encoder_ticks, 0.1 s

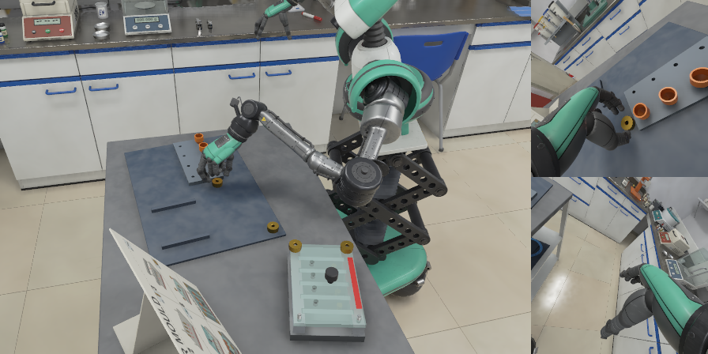R joints 15 79 38 137 86 -99 40, 390 -308 207, 0 0 -100, 100 0 0, 96, tips 15 -12 123, 21 106 124, 4 106 125, -13 107 122, -28 104 102. L joints 50 67 -30 119 45 -88 60, 538 335 45, 1 0 -100, -91 -42 -1, 39, tips 15 -20 124, 23 -74 125, 6 -74 125, -10 -40 66, -21 -39 59. Torso joints 162. Base. Camera 398 1369 844, 0 -79 -61, -100 -2 3
2224,2948,2485,3609,3027,926,2508,96,15,-12,123,21,106,124,4,106,125,-13,107,122,-28,104,102,2615,2810,1712,3397,2558,1045,2728,39,15,-20,124,23,-74,125,6,-74,125,-10,-40,66,-21,-39,59,162,0,0,2048

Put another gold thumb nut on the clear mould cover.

2224,2949,2485,3610,3028,927,2508,96,15,-12,123,21,106,124,4,106,125,-13,107,122,-28,104,102,2607,2812,1710,3397,2553,1054,2730,39,15,-20,124,24,-74,125,6,-75,125,-10,-40,66,-21,-38,59,162,0,0,2048
